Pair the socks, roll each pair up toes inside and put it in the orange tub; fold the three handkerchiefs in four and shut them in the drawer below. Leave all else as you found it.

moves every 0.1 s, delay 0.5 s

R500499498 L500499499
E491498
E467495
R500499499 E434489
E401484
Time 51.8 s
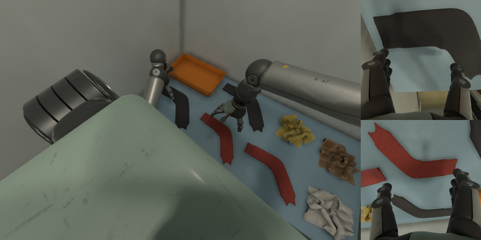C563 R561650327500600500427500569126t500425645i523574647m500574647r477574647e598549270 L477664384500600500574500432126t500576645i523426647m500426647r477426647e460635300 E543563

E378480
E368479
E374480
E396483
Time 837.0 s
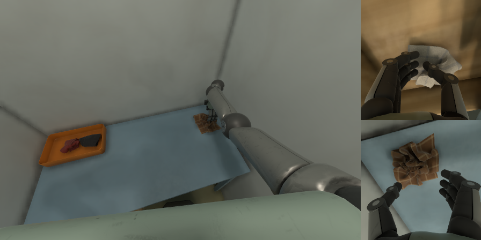C553 R554681400499600496515496401083t500449645i523550647m500549647r477550646e552599318 L424733229500600504499496600008t500513645i523488647m500488647r477488647e371602233 E494553

hold
hold
hold
hold
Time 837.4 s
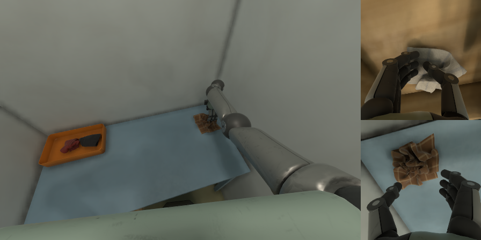C553 R554681400499600496515496401083t500449645i523550647m500549647r477550646e552599318 L423737229500600504499496600008t500513645i523488647m500488647r477488647e373604233 E494553

L500500499
L500502499
L500503499
hold
L501501499
L501501499
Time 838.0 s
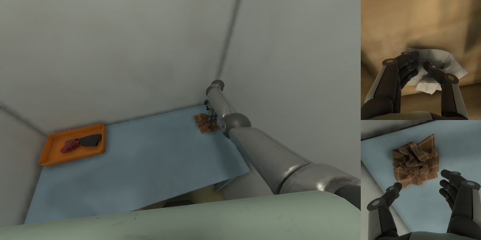C553 R554681400499600496515496401083t500449645i523550647m500549647r477550646e552599318 L423737229500600504499496600008t500513645i523488647m500488647r477488647e374605233 E494553

L501501500t500504500i500497500m500497500r500497500
Lm500496500r500496500
L501501501500499499500t500505500r500495500
Lt500506500i500496500m500493500r500494500
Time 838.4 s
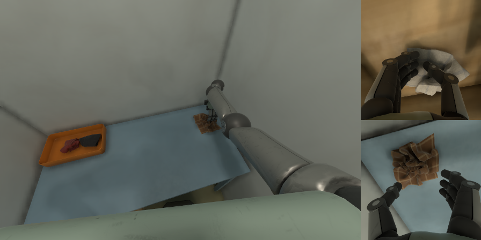C553 R554681400499600496515496401083t500449645i523550647m500549647r477550646e552599318 L423738229500600504499496600008t500513645i523488647m500488647r477488647e374606233 E494553

L500500500500499500500t500506500r500494500
L501500500499499500500t500509500i500493500m500491500r500492500
L501501500499498500500t500506501m500493501r500496501
L501501500t500508501i500491501m500491501r500496501
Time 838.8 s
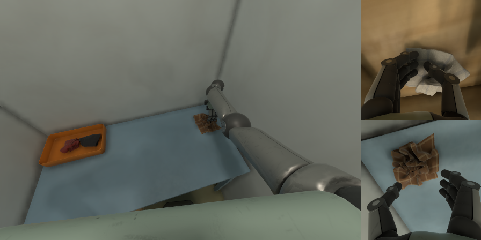C553 R554681400499600496515496401083t500449645i523550647m500549647r477550646e552599318 L423739229500600504499496600010t500515645i523486647m500487646r477486646e374606233 E494553

L502500499500498500500t500508501i500491501m500491501
L502500499500498500500t500511501i500489501m500489501r500494500
L501501499500498500500t500510501
L501501498500498500500t500513500i500489500m500491500r500491500
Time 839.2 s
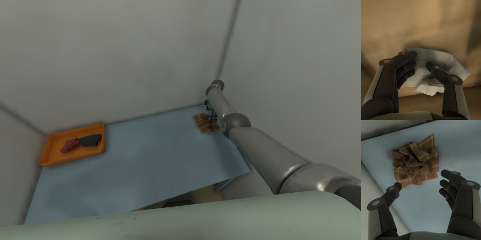C553 R554681400499600496515496401083t500449645i523550647m500549647r477550646e552599318 L423739229500600503497497600022t500521644i523482646m500481646r477480646e374606233 E494553

L501501498500498500500r500492500
L501501498500497500500t500514500i500488500m500496500r500490500
L501500498t500512501i500489501m500500501r500491501
L501500497501498501500t500511501i500495501m500499501r500491501
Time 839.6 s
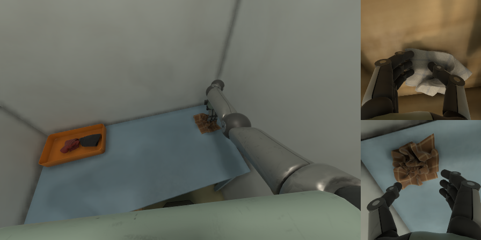C553 R554681400499600496515496401083t500449645i523550647m500549647r477550646e552599318 L424739229500600502494498600035t500525644i523476646m500473646r477477646e374606233 E494553

L501501497501497501500t500510500m500496500r500496500
L501501496500497500500t500502500m500495500
L501501496500497500500t500499500i500498500m500491500r500495500
L501501497500498500500t500496500i500496500m500492500
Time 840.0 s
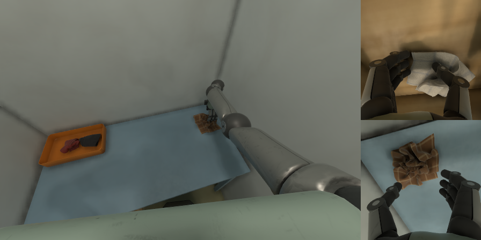C553 R554681400499600496515496401083t500449645i523550647m500549647r477550646e552599318 L424739229500600502491498600051t500536644i523466646m500467646r477469646e374606233 E494553

L501501496500498500500t500499500i500492500m500490500r500493500
L501501496500497500500m500491500r500494500
L501500496501497500500t500503500i500491500m500491500r500492500
L501500497501498500500t500504500i500492500m500493500r500493500
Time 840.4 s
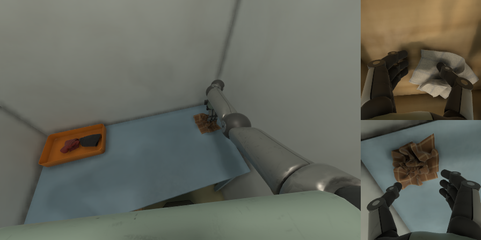C553 R554681400499600496515496401083t500449645i523550647m500549647r477550646e552599318 L424739228500600502488498599061t500544645i523464646m500465646r477464646e374606232 E494553

L500501497500498500500t500504500i500493500m500494500r500496500
L500501497500497500500t500504500i500492500m500495500r500497500
L500501496t500504500i500493500m500495500r500497500
L500501496501498500500t500506500i500492500m500495500r500495500
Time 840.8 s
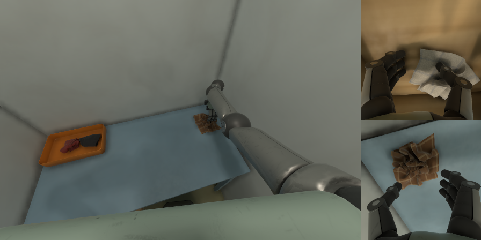C553 R554681400499600496515496401083t500449645i523550647m500549647r477550646e552599318 L424739227500600502484498599067t500542645i523460646m500457646r477459646e375606232 E494553

L500501497501498500500t500506500
L500501497500498500500t500508500i500493500m500494500r500493501
L500501497500498500500t500504500m500496500
L500500498501498500500t500505500i500493500m500495500r500492500
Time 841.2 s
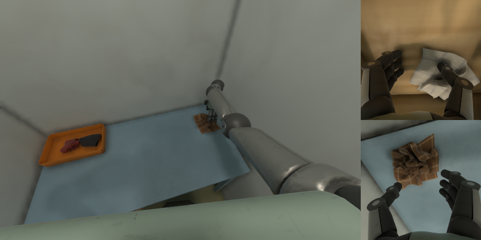C553 R554681400499600496515496401083t500449645i523550647m500549647r477550646e552599318 L424739226500600502480498598078t500546645i523452646m500450646r477454646e375606231 E494553

L499501498501498501500i500499500m500501500
Lt500506500m500499500r500491499
L500501498500499500500t500504500
L500500499500498500500t500506499i500499500m500497500r500491499
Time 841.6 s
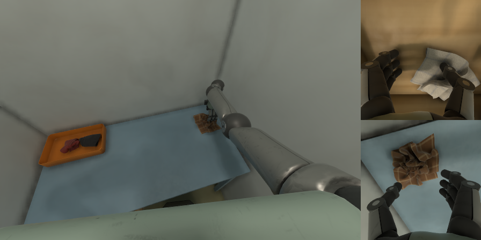C553 R554681400499600496515496401083t500449645i523550647m500549647r477550646e552599318 L424739225500600501477499597089t500552645i523445646m500445646r477449647e375606231 E494553

L499500500t500504500m500498500r500498500
Lt500508499i500495500m500495500r500499500
L500501500t500508499m500495500
Li500495500
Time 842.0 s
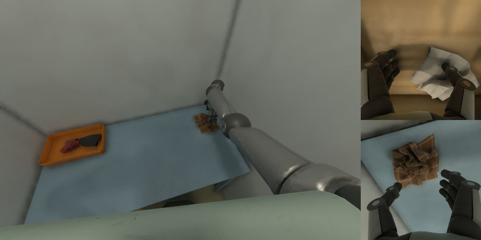C553 R554681400499600496515496401083t500449645i523550647m500549647r477550646e552599318 L424739225500600501475499597095t500557645i523442646m500444646r477442646e374606230 E494553

L501501500501499500500t500505500m500496500
hold
Lt500499500
Lt500497500
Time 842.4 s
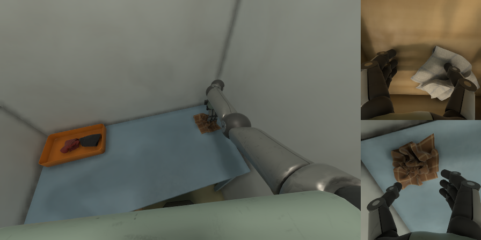C553 R554681400499600496515496401083t500449645i523550647m500549647r477550646e552599318 L424739225500600501473499596102t500561645i523441646m500441646r477438646e374606230 E494553

Lt500496500
Lt500497501
Lt500497501
hold
L501500499500500500500t500498501i500500501
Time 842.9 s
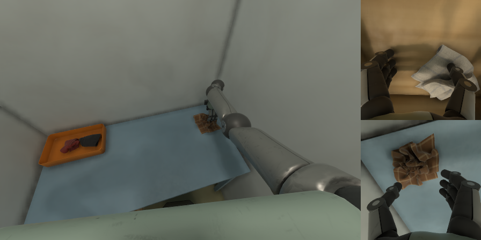C553 R554681400499600496515496401083t500449645i523550647m500549647r477550646e552599318 L423739225500600501472499596113t500568644i523437646m500437647r477438646e374606230 E494553

L501500500498500500500i500501501m500500501
L500499501497500499500i500501500m500501500
L500499501496500499500
L500500501495500499500
L500500500494500499500
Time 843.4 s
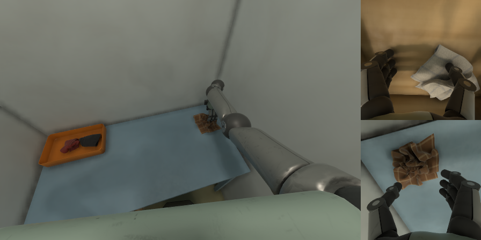C553 R554681400499600496515496401083t500449645i523550647m500549647r477550646e552599318 L423739225500600501472499596110t500564645i523437646m500437647r477438646e374606230 E494553

L500500500495501499500t500498500i500502500m500503500r500502501
L498501499t500497501m500502501r500503501
L497501498498502499500t500499500i500501500m500501500
L495501496498503499500t500497500i500503500m500503500r500503500
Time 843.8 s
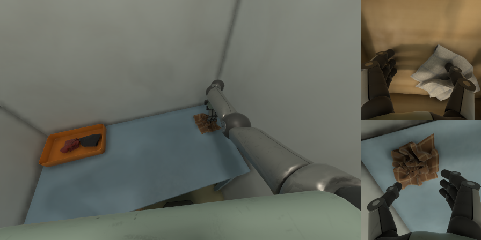C553 R554681400499600496515496401083t500449645i523550647m500549647r477550646e551599318 L423739226501600497472503596108t500563645i523438647m500437647r477438646e374605231 E494553

L495501496498503500500t500497501i500502500m500501500r500501500
L495501495498504500500t500499500i500501500
L494500494498504500500t500496500i500503500m500502500r500503500
L493500493498504500500t500494500i500505500m500504500r500504500
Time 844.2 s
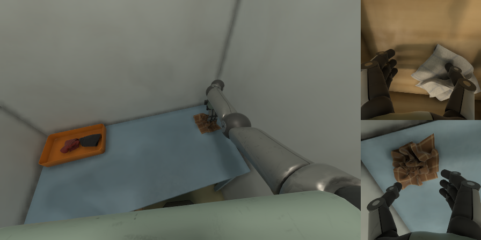C553 R554681400499600496515496401083t500449645i523550647m500549647r477550646e551599318 L423738226502600493473507596106t500563645i523439647m500439647r477439647e373605232 E494553

L494501493498505500500i500505500r500504500
L494501493498505500500t500495501i500505500m500504500r500504500
L493500492498505500500t500495501i500505500m500504500r500504500
L493500491498505500500m500504500r500505500
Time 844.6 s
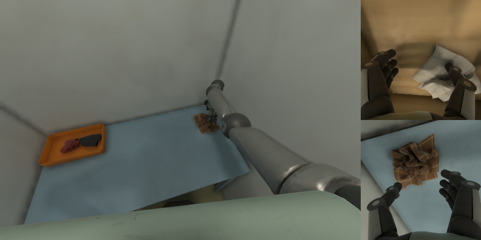C553 R554681400499600496515496401083t500449645i523550647m500549647r477550646e552599318 L421738225502600493478508597105t500563645i523440647m500440647r477441647e373604232 E494553

L493500491498506500500t500494500i500505500m500504500r500505500
L492500491498506500500t500494500m500504500r500504500
L493500492498506500500t500494500i500504500m500505500r500504500
L493500492499506500500t500494500m500505500r500503500
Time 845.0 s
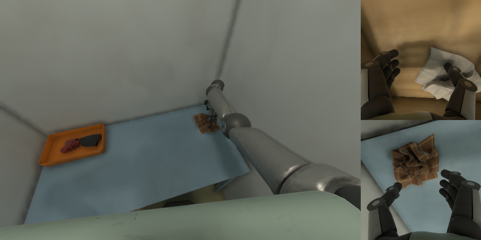C553 R554681400499600496515496401083t500449645i523550647m500549647r477550646e552599318 L418738223501600491486509599098t500561644i523446646m500445647r477446647e372603232 E494553

L493500492499506500500t500494500i500504500m500505500r500504500
L494500491498506500500t500494500m500504500
L494500492498506500500t500494501i500504500m500504500r500504500
L494500492499506500500t500494501m500503500
